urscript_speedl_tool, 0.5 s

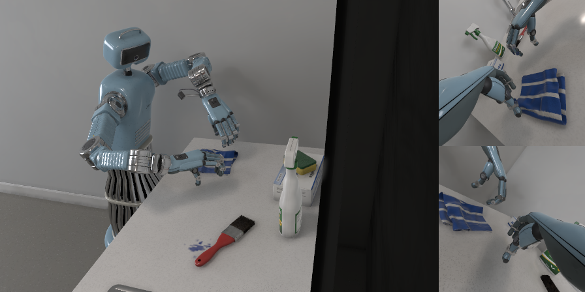R -99 698 1054, 27 96 11, 88 -29 38, 59, tips 16 52 128, 25 127 128, 6 128 127, -11 128 122, -28 131 106. L -49 666 1257, 4 98 22, -44 -18 88, 60, tips 16 -51 128, 25 -128 127, 7 -127 127, -11 -128 123, -27 -131 106. Camera 758, -4 49 87, 100 8 0

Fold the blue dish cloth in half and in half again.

speedl(in_tool([0.138, -0.041, -0.015, 0.54, -0.16, 0.35]), a=5) # right
rq_move(118) # right
set_thumb([0.000, 0.000, 0.000]) # right
set_index([0.000, 0.000, 0.000]) # right
set_middle([0.000, 0.000, 0.000]) # right
set_ring([0.000, 0.000, 0.000]) # right
set_little([0.000, 0.000, 0.000]) # right
speedl(in_tool([0.001, 0.000, 0.000, 0.00, 0.00, 0.00]), a=5) # left
rq_move(112) # left
set_thumb([0.000, 0.000, 0.000]) # left
set_index([0.000, 0.000, 0.000]) # left
set_middle([0.000, 0.000, 0.000]) # left
set_ring([0.000, 0.000, 0.000]) # left
set_little([0.000, 0.000, 0.000]) # left
